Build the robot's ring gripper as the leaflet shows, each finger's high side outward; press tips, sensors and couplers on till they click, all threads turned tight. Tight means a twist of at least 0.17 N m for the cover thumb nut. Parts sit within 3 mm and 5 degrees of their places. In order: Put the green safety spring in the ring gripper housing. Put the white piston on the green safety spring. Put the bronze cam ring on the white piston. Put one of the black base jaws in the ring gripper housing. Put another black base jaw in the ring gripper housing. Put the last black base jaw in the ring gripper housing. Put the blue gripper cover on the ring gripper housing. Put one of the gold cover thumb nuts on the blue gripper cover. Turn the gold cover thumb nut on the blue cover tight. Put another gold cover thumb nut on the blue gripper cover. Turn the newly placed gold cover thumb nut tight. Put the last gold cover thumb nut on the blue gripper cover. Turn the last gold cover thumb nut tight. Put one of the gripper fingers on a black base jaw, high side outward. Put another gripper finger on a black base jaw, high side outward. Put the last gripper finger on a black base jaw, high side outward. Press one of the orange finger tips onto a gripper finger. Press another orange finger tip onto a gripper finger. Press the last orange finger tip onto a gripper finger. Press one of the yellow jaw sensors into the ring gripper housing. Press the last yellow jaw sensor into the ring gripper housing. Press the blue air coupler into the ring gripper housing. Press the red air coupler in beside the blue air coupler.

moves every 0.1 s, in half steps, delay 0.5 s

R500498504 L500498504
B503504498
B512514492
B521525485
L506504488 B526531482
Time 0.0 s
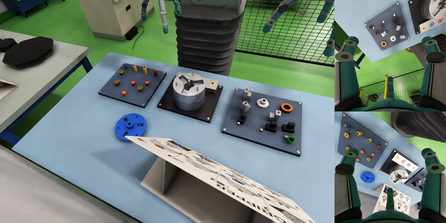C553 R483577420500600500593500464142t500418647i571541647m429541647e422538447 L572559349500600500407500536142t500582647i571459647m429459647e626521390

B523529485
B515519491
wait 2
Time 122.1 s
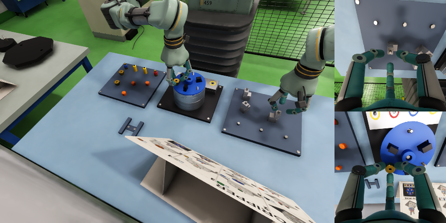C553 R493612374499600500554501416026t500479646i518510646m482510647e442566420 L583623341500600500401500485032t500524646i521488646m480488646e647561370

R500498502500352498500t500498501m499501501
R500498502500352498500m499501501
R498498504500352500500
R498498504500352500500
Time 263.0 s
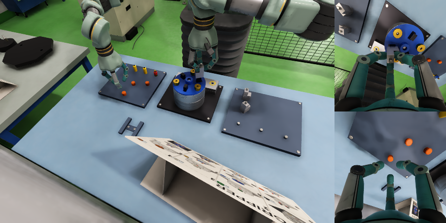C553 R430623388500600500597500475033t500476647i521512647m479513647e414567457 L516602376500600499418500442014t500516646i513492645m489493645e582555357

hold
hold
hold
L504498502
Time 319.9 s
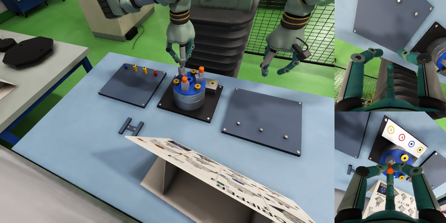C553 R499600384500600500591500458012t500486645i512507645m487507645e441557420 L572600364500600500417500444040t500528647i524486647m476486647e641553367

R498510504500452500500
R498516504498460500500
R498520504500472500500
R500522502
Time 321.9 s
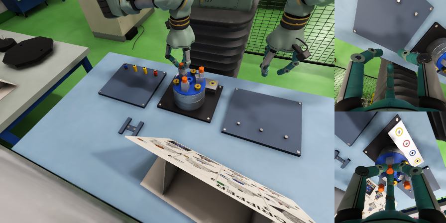C553 R499603384500600500600500492012t500486645i511506644m487507645e441557421 L572600363500600500417500444040t500528647i524486647m476486647e641553367

R498496504
R498496506
hold
hold
R498498504
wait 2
R498502504t500511494i486492491m515491491
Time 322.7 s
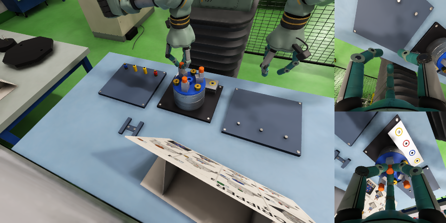C553 R499603384500600500600500492012t500486645i511506644m487507645e440556421 L572600364500600500417500444040t500528647i524486647m476486647e641553367

R498506504t500501500i499500500m501500500
Rt500499500i501501500m499501500
Rt500498500i502501500m498501500
Rt500498499
R500498502
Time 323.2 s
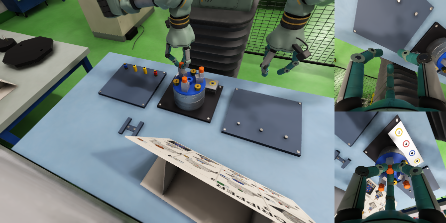C553 R499603384500600500600500492012t500485645i512507645m487508645e440557421 L572600364500600500417500444040t500528647i524486647m476486647e641553367

hold
R500494502t500501500
R500480502
R496464506
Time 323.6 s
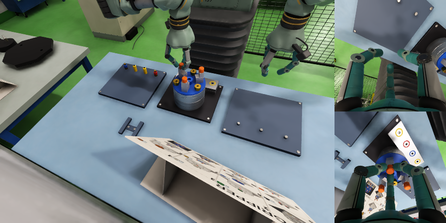C553 R499604384500600500600500492018t500482644i514508645m485509645e440557421 L572600364500600500417500444040t500528647i524486647m476486647e641553367

R479460519
R455466538t500499500i501501500m499500500
R426490559t500497501i503502500m498501500
R407514574t500496502i503502501m497501501
R393534584i503502501m498501501
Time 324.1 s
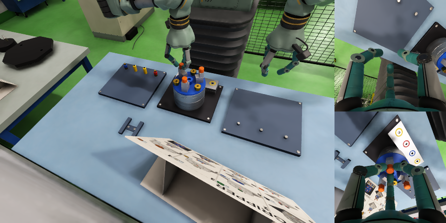C553 R498601384500600500600500492018t500483645i514508645m485509645e440556421 L572600364500600500417500444040t500528647i524486647m476486647e641553367

R389544588t500498501i502501501m498501501
R389546590
R389548590
R389548590
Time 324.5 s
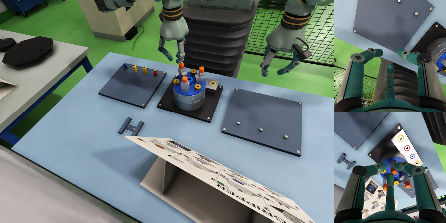C553 R490599391500600500600500492022t500481646i516510645m483510646e432554429 L572600364500600500417500444040t500528647i524486647m476486647e641553367

R389548590
R389548588
R389546588
R393546586
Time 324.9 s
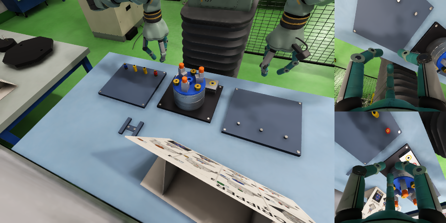C553 R473606404500600500600500492026t500479647i518510646m482510646e419559448 L572600364500600500417500444040t500528647i524486647m476486647e641553367

R401546580
R419544567
R438538550
R463526531
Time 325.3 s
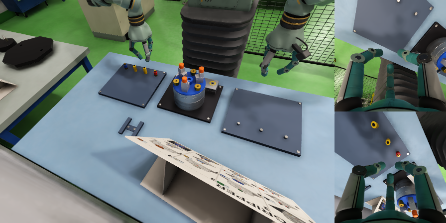C553 R455614417500600500600500492026t500479647i518510646m481510646e410562471 L572600364500600500417500444040t500528647i524486647m476486647e641553367

hold
R494504508
hold
hold
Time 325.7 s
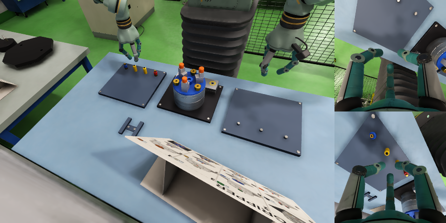C553 R440622429500600500600500492026t500479647i518510646m481510646e408564490 L572600364500600500417500444040t500528647i524486647m476486647e641553367

hold
hold
hold
R502498500
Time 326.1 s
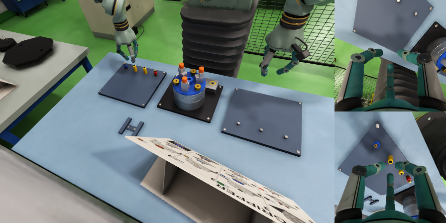C553 R439623430500600500600500492026t500479647i518510646m481510646e408564493 L572600364500600500417500444040t500528647i524486647m476486647e641553367

R504498498
hold
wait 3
R502514502e500516496
R502532502
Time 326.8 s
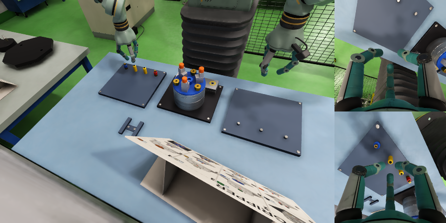C553 R439623430500600500600500492026t500479647i518510646m481510646e408564493 L572600364500600500417500444040t500528647i524486647m476486647e641553367

R504552502
R502560502
R502556502
R502548502
R502530502
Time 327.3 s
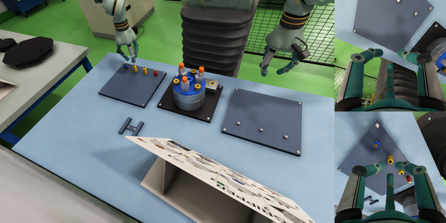C553 R439624429500600500600500492026t500479647i518510646m481510646e408566493 L572600364500600500417500444040t500528647i524486647m476486647e641553367

hold
hold
hold
hold
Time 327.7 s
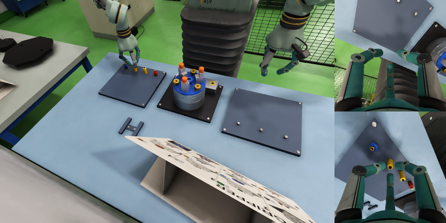C553 R439633429500600500600500492026t500479647i518510646m481510646e408570492 L572600364500600500417500444040t500528647i524486647m476486647e641553367

Rt500504500i497498500m503498500
Rt500505500m504498500
Rt500505500i496498500m504498500
Rt500504500i496498500m504498500
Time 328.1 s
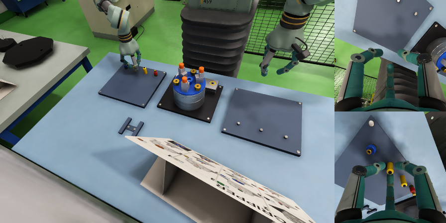C553 R439636430500600500600500492026t500479647i518510646m481510646e408570492 L572600364500600500417500444040t500528647i524486647m476486647e641553367

Rt500501499i499499499m502499499
Rt500507497i492495496m509495496
Rt500512494i486492492m515491491
hold
hold
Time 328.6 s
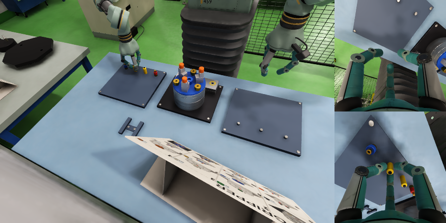C553 R439636430500600500600500492017t500484647i515509646m485508647e408570492 L572600364500600500417500444040t500528647i524486647m476486647e641553367

hold
R502494502
R502482502
R502464500
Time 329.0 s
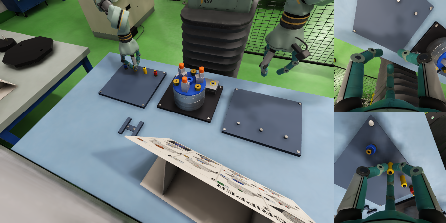C553 R439636430500600500600500492011t500487645i512506645m488507645e408570492 L572600364500600500417500444040t500528647i524486647m476486647e641553367

R508440498
R522422491500502500500
R553416478500506500500
R585420465500510500500
R614436452500512500500
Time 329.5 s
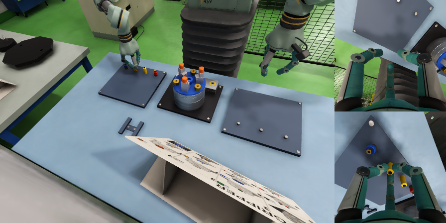C553 R439635430500600500600500492011t500487645i512506645m488507645e408570492 L572600364500600500417500444040t500528647i524486647m476486647e641553367

R630454445500514500500
R640466441500516500500
R644472438500516500500
R644474438500516500500t500511495i487493493m514491492
